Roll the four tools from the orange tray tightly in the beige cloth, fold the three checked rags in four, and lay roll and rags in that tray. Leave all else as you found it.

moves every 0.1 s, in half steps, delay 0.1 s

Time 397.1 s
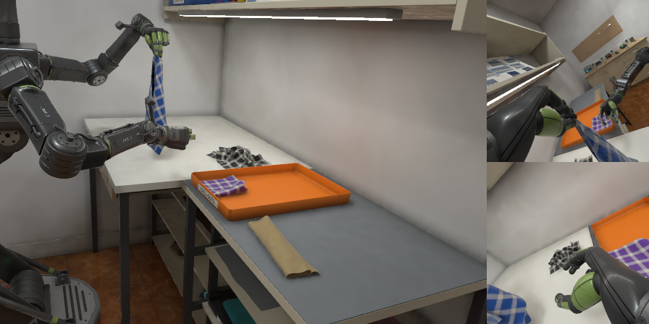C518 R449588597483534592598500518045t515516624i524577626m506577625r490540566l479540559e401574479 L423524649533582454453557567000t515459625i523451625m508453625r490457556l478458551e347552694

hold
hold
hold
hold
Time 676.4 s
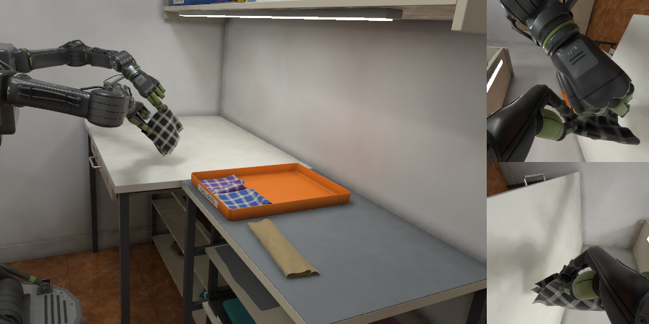C518 R417591621559574531456499590000t515537626i524553626m509552628r490543556l478542551e417547511 L432571625559577525459502591000t516465625i523451625m508450626r490457556l478458551e335532679

R482482490485502532500 L502502498485500533500e529496480
R484484488485500533500 L502506498487500532500
R486478491487500534500 L504502499487500530500
R487482493487500534500 L502510498485500533500
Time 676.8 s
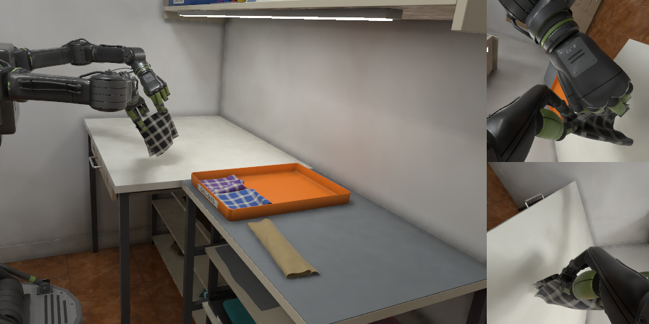C518 R414589618543588522456499590000t515537626i524553626m509552628r490543556l478542551e417541512 L432572625541589517458502591000t516465625i523451625m508450626r490457556l478458551e339532676

R489480494485500532500 L504508499485498533500
R489478494485500532500 L504508499485498532500
R490480492485502532500 L504508499487500530500
R489484494487502530500 L502506498488500528500
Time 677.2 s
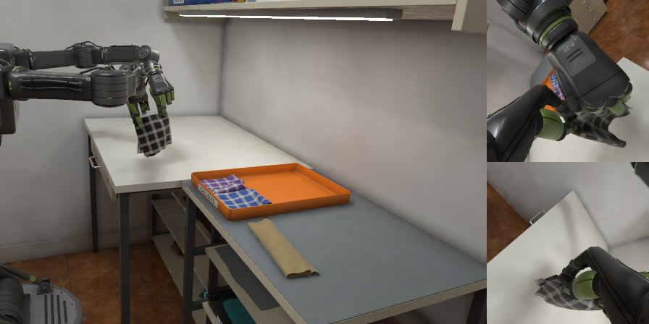C518 R411585617521597511456499590000t515537626i524553626m509552628r490543556l478542551e417539515 L432574624518598506458502591000t516465625i523451625m508450626r490457556l478458551e346534670

R491488496491500523500 L500506498491500521500
R495490497493500515500 L500502498493500513500
R495492497496500507500 L498500498496500507500
hold
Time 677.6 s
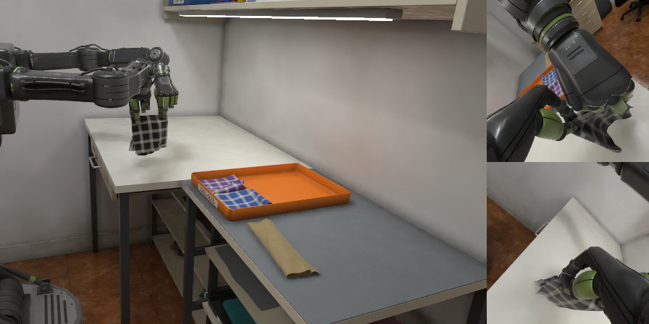C518 R409583615503600503457498590000t515537626i524553626m509552628r490543556l478542551e417539518 L433576624502600498458502591000t516465625i523451625m508450626r490457556l478458551e352536664

hold
hold
hold
hold
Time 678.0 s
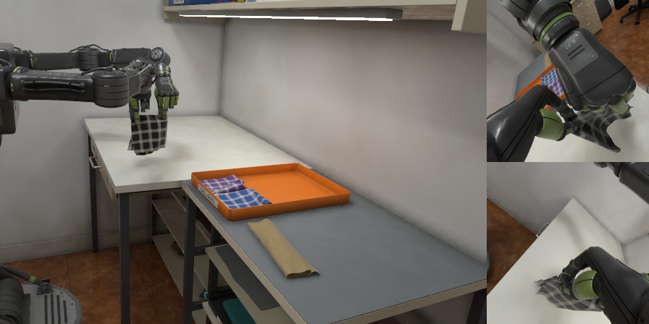C518 R408583615503600503457498590000t515537626i524553626m509552628r490543556l478542551e417539517 L433576624501600498458502591000t516465625i523451625m508450626r490457556l478458551e352536664

hold
R498498500
hold
hold
hold
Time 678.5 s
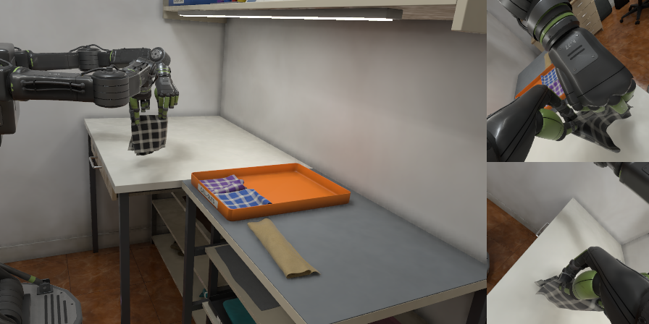C518 R409583615503600503457498590000t515537626i524553626m509552628r490543556l478542551e417539517 L433576624501600498458502591000t516465625i523451625m508450626r490457556l478458551e352536664

hold
hold
R498494498497500503500 L498498498497500503500
R497490495496500507500 L497498495496500509500
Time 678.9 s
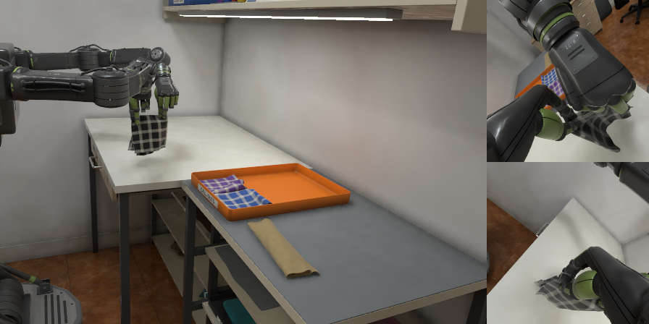C518 R409583615503600503457498590000t515537626i524553626m509552628r490543556l478542551e417539517 L433576624501600498458502591000t516465625i523451625m508450626r490457556l478458551e352536664

R495484493493500515500 L495498493493500515500
R494478489491500523500 L496498491491500521500
R494474489488500526500 L496500489491500525500
R494474489488500526500 L495500487488500526500
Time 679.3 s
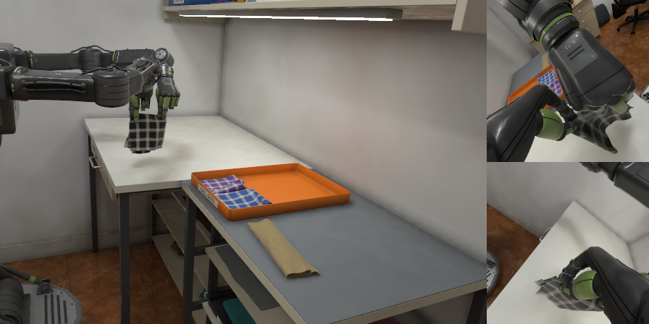C518 R407579613490599497457498590000t515537626i524553626m509552628r490543556l478542551e417539520 L432576622488599492458502591000t516465625i523451625m508450626r490457556l478458551e358537658

R492474488489500524500 L494500489488500526500
R494476489489502522500e499494514 L494500490489500524500e522504464
R496482491492502519500e497496514 L494498490492500519500e526498444
R495488495494500511500e498498510 L495498493496502511500
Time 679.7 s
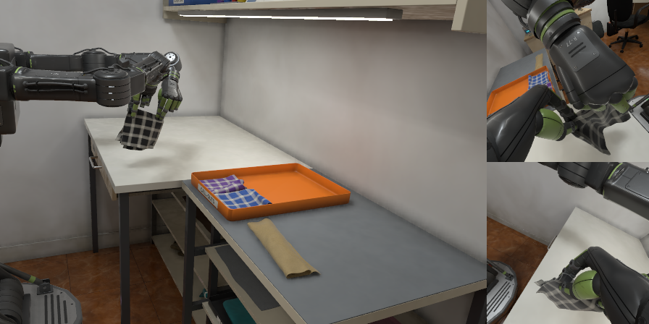C518 R406574611472595489458498591000t515537626i524553626m509552628r490543556l478542551e417539522 L431577620471594483456502590000t516465625i523451625m508450626r490457556l478458551e363537648

R495494497497498505500e498502508 L495498493499502506500
Re499500504
R498498502500500500500
hold
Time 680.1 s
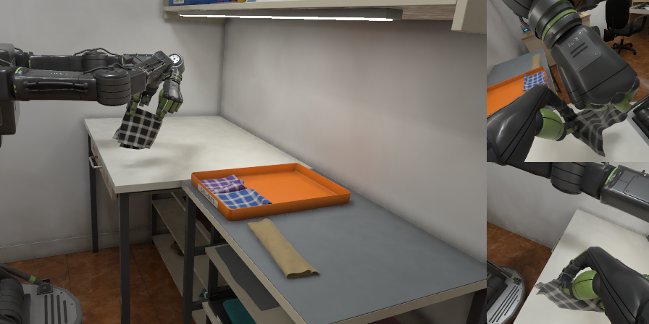C518 R406573610468594487457498590000t515537626i524553626m509552628r490543556l478542551e417539523 L431577619467593483457502590000t516465625i523451625m508450626r490457556l478458551e365537644

R498500500
hold
L494496499
L492496498
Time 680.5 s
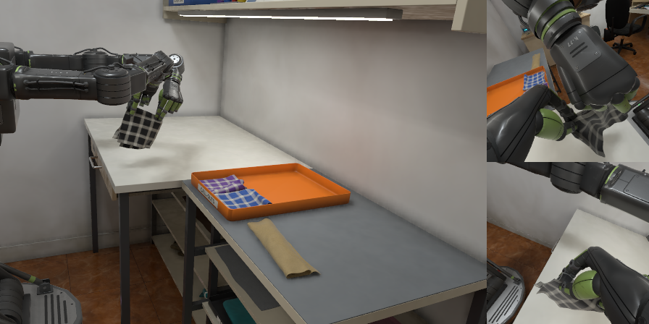C518 R406573610469594487457499590000t515537626i524553626m509552628r490543556l478542551e417538523 L431577619467593483457501590000t516465625i523451625m508450626r490457556l478458551e365537644

hold
hold
hold
hold
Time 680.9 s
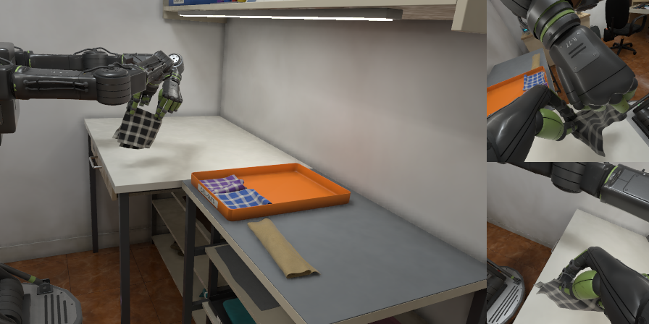C518 R406573610469594487457499590000t515537626i524553626m509552628r490543556l478542551e417538523 L430577619467593483457501590000t516465625i523451625m508450626r490457556l478458551e365537645

hold
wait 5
B501495500
B504487499
B508476499
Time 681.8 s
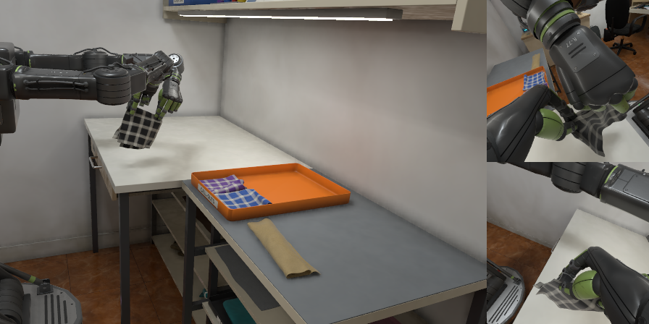C518 R406573610469594486457499590000t515537626i524553626m509552628r490543556l478542551e418538521 L430577618467593483457502590000t516465625i523451625m508450626r490457556l478458551e366537643

B511466499
B514457498
B516449498
B518444498
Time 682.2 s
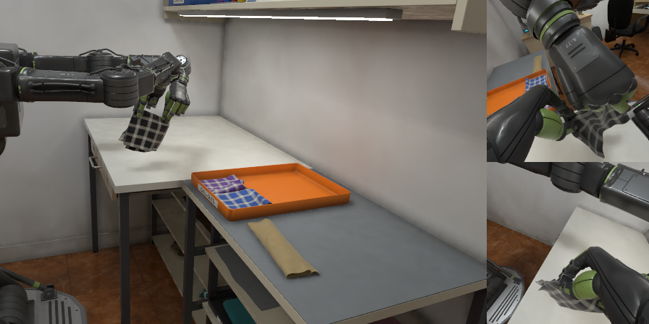C518 R418573597469594487458499591000t515537626i524553626m509552628r490543556l478542551e430539507 L442577605467593483458502591000t516465625i523451625m508450626r490457556l478458551e379537629

B519440498
B520439497
B520438497
B520440497
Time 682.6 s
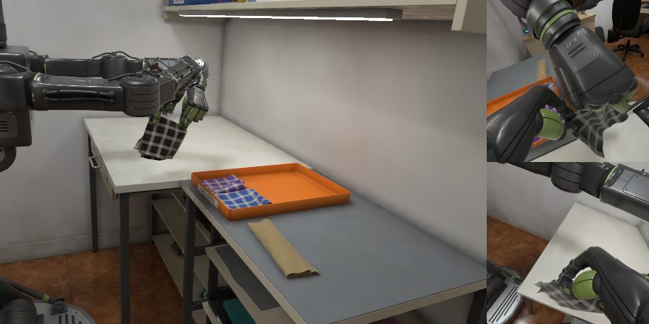C518 R434573579468594487458499591000t515537626i524553626m509552628r490543556l478542551e444538491 L459577587466593483458502591000t516465625i523451625m508450626r490457556l478458551e393537614

B519443498
B517448498
B514454498
B512462498
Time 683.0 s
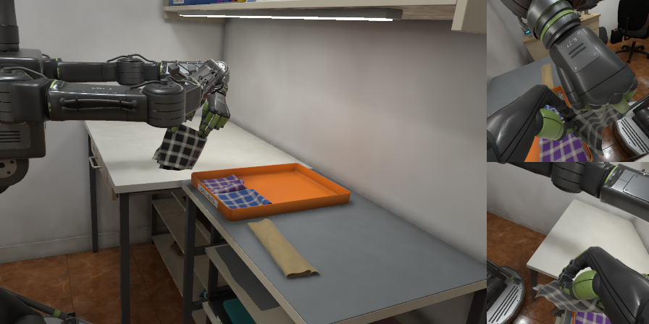C518 R454573556468594488459498591000t515537626i524553626m509552628r490543556l478542551e464538467 L479577564466593484459501591000t516465625i523451625m508450626r490457556l478458551e415537591

B509472499
B506482499
hold
hold
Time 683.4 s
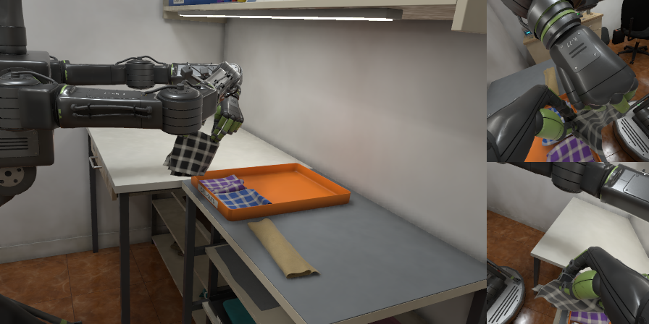C518 R462573547468594488459498591000t515537626i524553626m509552628r490543556l478542551e470538460 L486577555466593484460501591000t516465625i523451625m508450626r490457556l478458551e421537584

hold
hold
hold
hold
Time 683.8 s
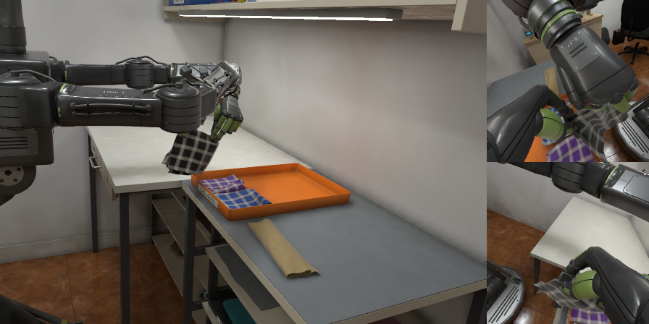C518 R461573548469594487459499591000t515537626i524553626m509552628r490543556l478542551e470538460 L485576556466593483459502591000t516465625i523451625m508450626r490457556l478458551e421537584

hold
hold
hold
hold
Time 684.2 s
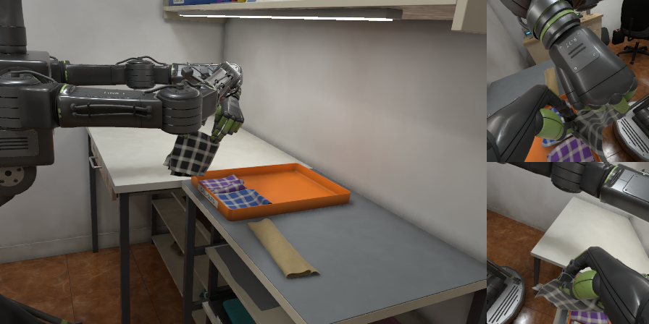C518 R461573547468594487459498591000t515537626i524553626m509552628r490543556l478542551e470538460 L486577555466593484460501591000t516465625i523451625m508450626r490457556l478458551e421537583

hold
hold
hold
hold
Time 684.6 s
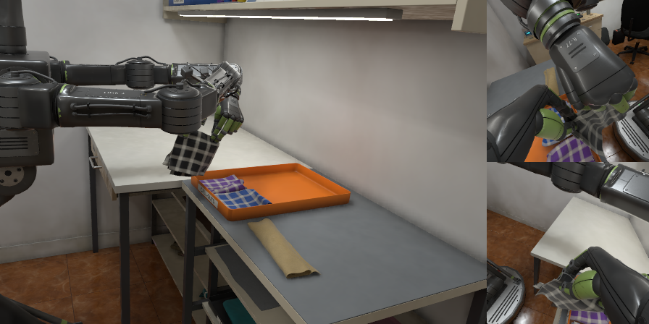C518 R461573547468594487459499591000t515537626i524553626m509552628r490543556l478542551e470538460 L486577556466593484460501591000t516465625i523451625m508450626r490457556l478458551e421537584

hold
hold
hold
hold
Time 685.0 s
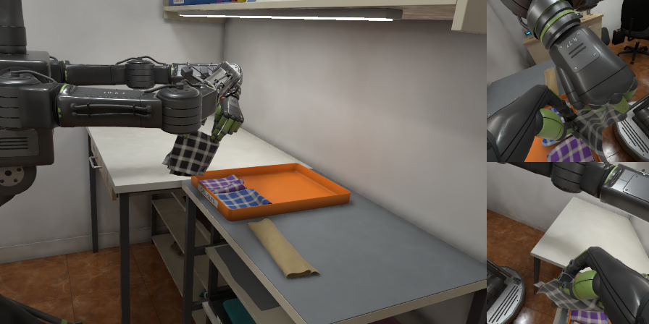C518 R461573547468594487459499591000t515537626i524553626m509552628r490543556l478542551e470538460 L486577556466593484460501591000t516465625i523451625m508450626r490457556l478458551e421537584

hold
B502499500
B509495499
B520489498
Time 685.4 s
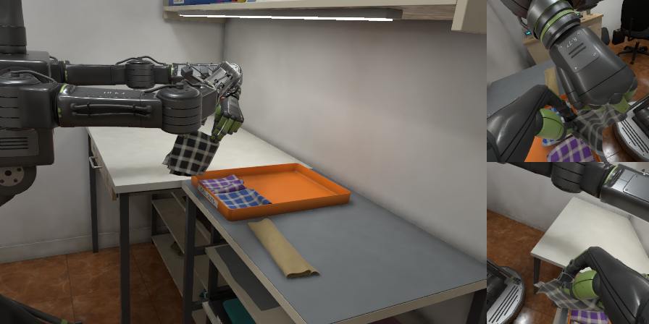C518 R461573547468594487459499591000t515537626i524553626m509552628r490543556l478542551e470538460 L486577556466593484460502591000t516465625i523451625m508450626r490457556l478458551e421537584

L503502497 B530484498
B539479497
B545476497
B548474496
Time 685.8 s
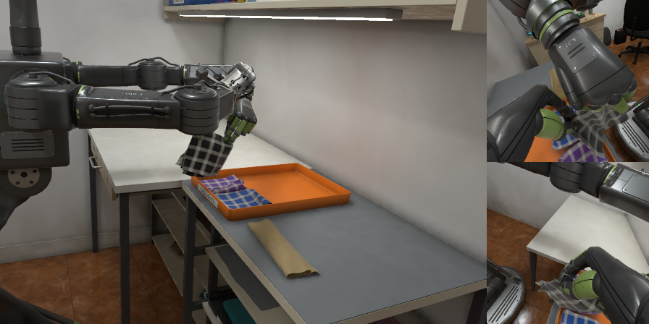C518 R475573546468594487460499592000t515537626i524553626m509552628r490543556l478542551e483539459 L499577554466593484460502592000t516465625i523451625m508450626r490457556l478458551e435537581

B549473496
B549473496
B546475497
B540478497
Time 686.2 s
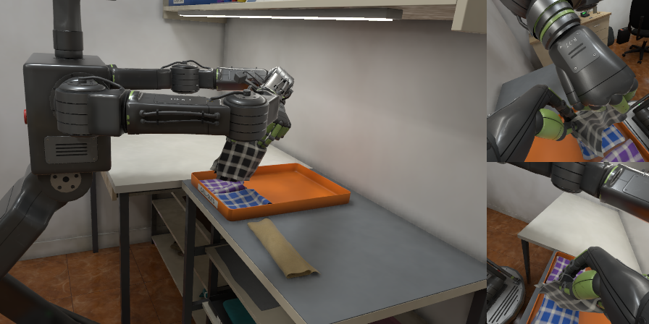C518 R500573542468594488461499592000t515537626i524553626m509552628r490543556l478542551e507538455 L524577550466593484461501592000t516465625i523451625m508450626r490457556l478458551e460537579

B533482498
B524487499
B514493499
hold
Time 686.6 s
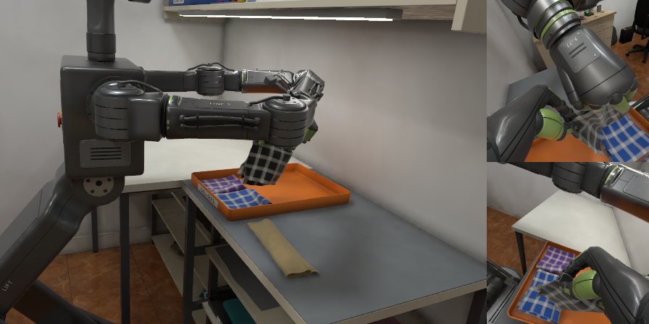C518 R518573539468594488462498592000t515537626i524553626m509552628r490543556l478542551e525538451 L543577547465593485462501592000t516465625i523451625m508450626r490457556l478458551e478537577

hold
hold
hold
hold
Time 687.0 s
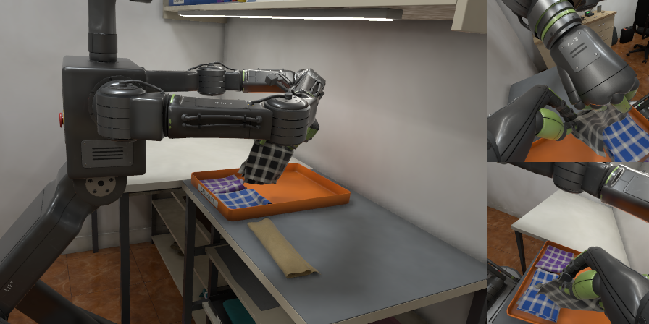C518 R517573539468594488462499592000t515537626i524553626m509552628r490543556l478542551e524538452 L542576547466593484462502592000t516465625i523451625m508450626r490457556l478458551e478537577

hold
hold
hold
hold
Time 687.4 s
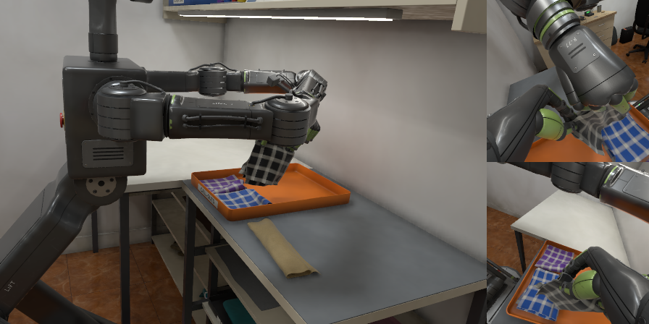C518 R518573539468594488462499592000t515537626i524553626m509552628r490543556l478542551e524538452 L543577547466593484462501592000t516465625i523451625m508450626r490457556l478458551e478537576

hold
hold
hold
hold
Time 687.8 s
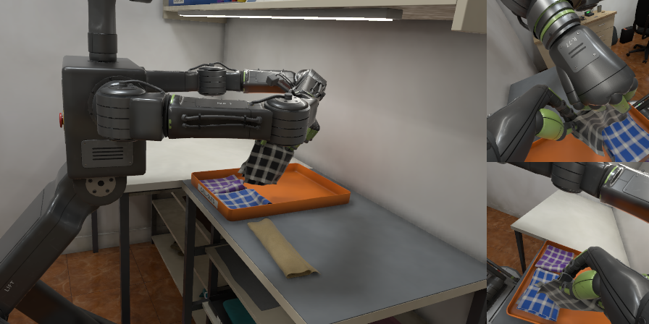C518 R518573539468594488462499592000t515537626i524553626m509552628r490543556l478542551e524538452 L543577547466593484462501592000t516465625i523451625m508450626r490457556l478458551e478537576

hold
hold
hold
R503500497499500496500 L501498496499500496500
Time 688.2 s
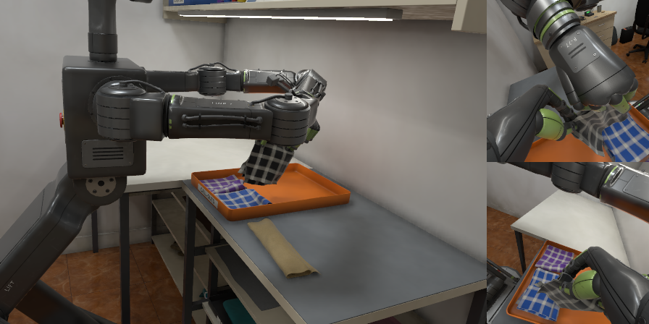C518 R518573539468594488462499592000t515537626i524553626m509552628r490543556l478542551e524538452 L543577547466593484462501592000t516465625i523451625m508450626r490457556l478458551e478537576

R510504492498500491500 L508498491498500491500
R521508486497502485500 L518496483498502483500
R529510480496502479500 L527496477499502477500
R536512475498502473500 L535496473498502473500
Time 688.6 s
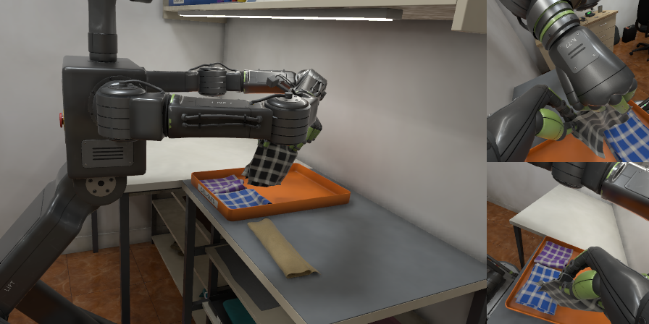C518 R522575537476596487463503593000t515537626i524553626m509552628r490543556l478542551e525537450 L547577544474595483463506593000t516465625i523451625m508450626r490457556l478458551e479537575

R538512474496502472500 L537496471496502471500
R538514474494502472500 L535496471495502468500
R539514472494500472500 L533496470494500470500
R538514467493498474500 L533498470492498470500
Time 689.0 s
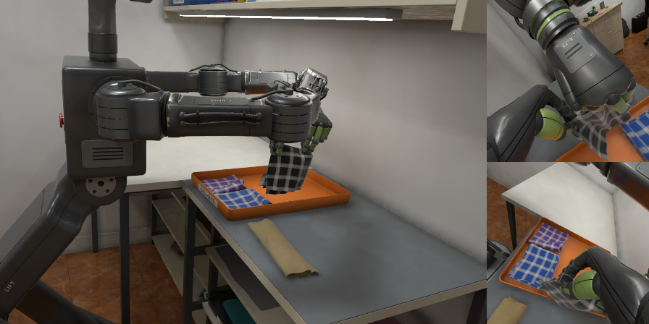C518 R531579532496599484466514593000t515537626i524553626m509552628r490543556l478542551e525535445 L556576538495598481466516593000t516465625i523451625m508450626r490457556l478458551e479538575

R536512465491496474500e498484481 L532500466492496470500
R534512466491496476500 L529498469492496472500
R529510469493498478500 L524498473493496474500e501512504
R522508476494498482500 L519498480494498480500
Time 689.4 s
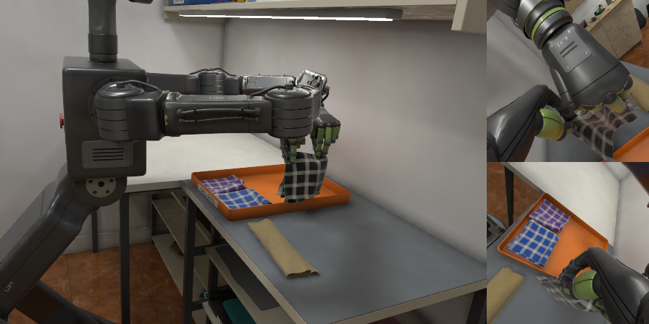C518 R540582524514597479467525591000t515537626i524552626m509552628r490543556l478542551e524532440 L564576531516596476469528591000t516465625i523451625m508450626r490457556l478458551e478542577

R514504485496498489500 L511498486497498487500
R506502493497500495500
R500498498 L496498499498500498500
L496496499
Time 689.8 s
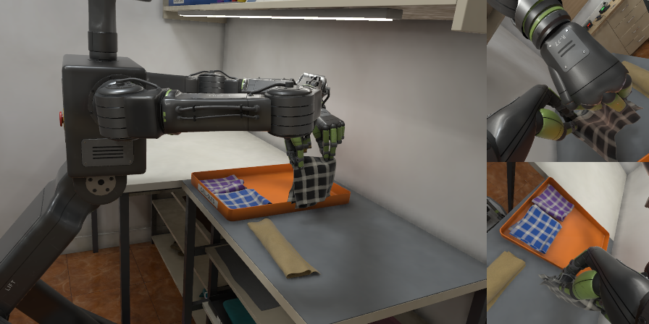C518 R544583521521595476468529590000t515537626i524552626m509552628r490543556l478542551e524531439 L567576529523594475470532590000t516465625i523451625m508450626r490457556l478458551e478543577

hold
hold
L496498501
hold
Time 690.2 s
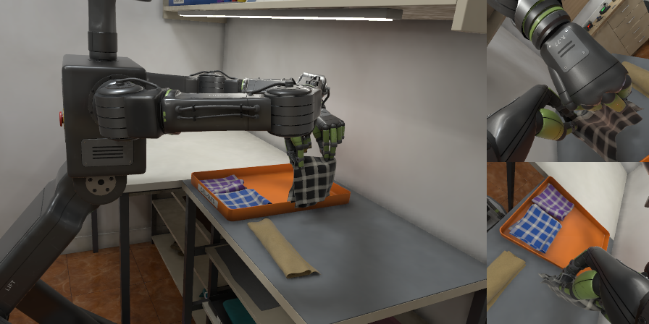C518 R544583521521595476468530590000t515537626i524552626m509552628r490543556l478542551e524531439 L567576529523594474470532590000t516465625i523451625m508450626r490457556l478458551e478543577

R495496503
L495498503
hold
hold
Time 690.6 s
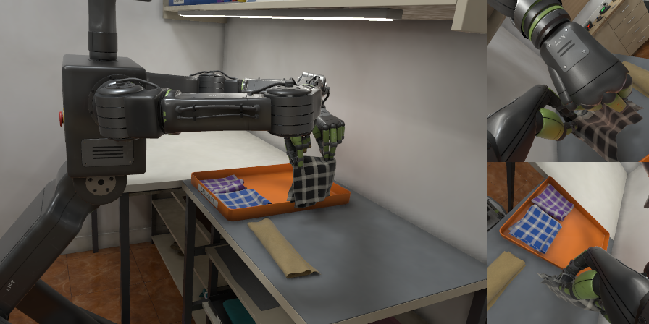C518 R543583522521595476468530590000t515537626i524552626m509552628r490543556l478542551e524531439 L567576529523594474470532590000t516465625i523451625m508450626r490457556l478458551e478543577

L496498499
hold
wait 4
R498502502e500510502 L496500501e503502495
R498514502e500522502 L496514501e503516495
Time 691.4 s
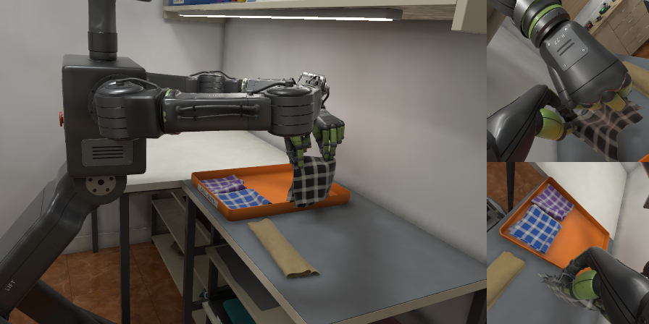C518 R543583522521595476468530590000t515537626i524552626m509552628r490543556l478542551e524531439 L567577529523594474470532590000t516465625i523451625m508450626r490457556l478458551e478543577

R496532501e500534502 L498530502e503532495
R498540500e500544502 L496542499e504544493
R498538500e500544502 L496538499e503542495
R498528500e500534502 L496528499e503534495
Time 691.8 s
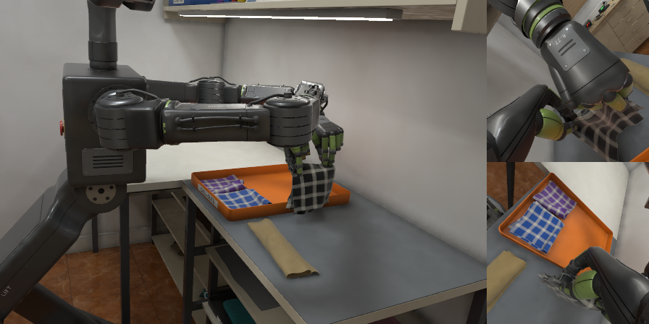C518 R543589522521595476468530590000t515537626i524552626m509552628r490543556l478542551e524538440 L567583529523594474470532590000t516465625i523451625m508450626r490457556l478458551e478549577

L496512501
R498498502 L496498501
hold
hold
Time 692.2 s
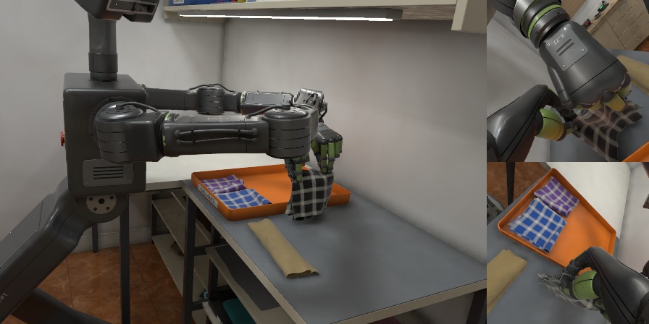C518 R543593522521595476468530590000t515537626i524552626m509552628r490543556l478542551e524542440 L567587529523594474470532590000t516465625i523451625m508450626r490457556l478458551e478553577

hold
hold
hold
hold
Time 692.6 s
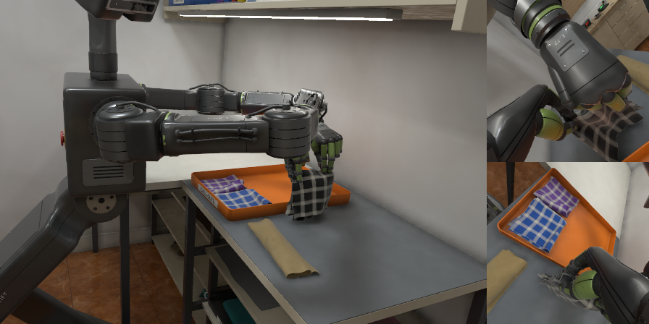C518 R543593522521595476468530590000t515537626i524552626m509552628r490543556l478542551e524542440 L567587529523594474470532590000t516465625i523451625m508450626r490457556l478458551e478553577

hold
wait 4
R496498501 L496498501
R494502507498500498500 L494502509498500500500
R492506517497498497500 L490506518496500499500
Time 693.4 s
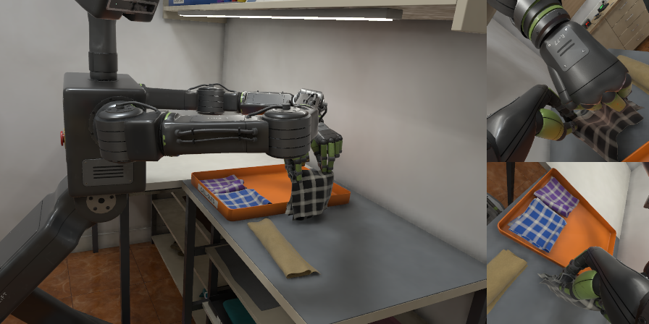C518 R543593522521595476468530590000t515537626i524552626m509552628r490543556l478542551e524542440 L567587529523594474470532590000t516465625i523451625m508450626r490457556l478458551e478553577

R487510530493498496500 L485514532491498496500
R481516541489498496500 L480520545489498496500
R479520549487498495500 L476524552487498495500
R479524551487498495500 L476528554487498495500
